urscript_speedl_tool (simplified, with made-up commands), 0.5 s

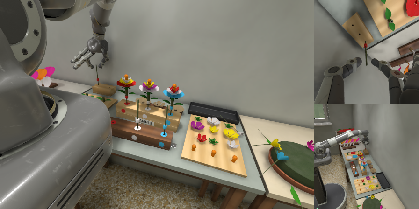R -355 271 931, -26 94 23, -79 -6 -61, 27, tips 0 -26 176, 30 124 157, 0 24 178, -30 122 159. Base. Camera 451, 4 49 87, 100 -8 0

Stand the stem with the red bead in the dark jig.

speedl(in_tool([0.045, -0.009, 0.124, 0.02, 0.00, 0.06]), a=5)
rq_move(209)
set_thumb([0.000, 0.000, 0.000])
set_index([0.000, 0.000, 0.000])
set_middle([0.000, 0.000, 0.000])
set_ring([0.000, 0.000, 0.000])
set_base([0.000, 0.000, 0.000])
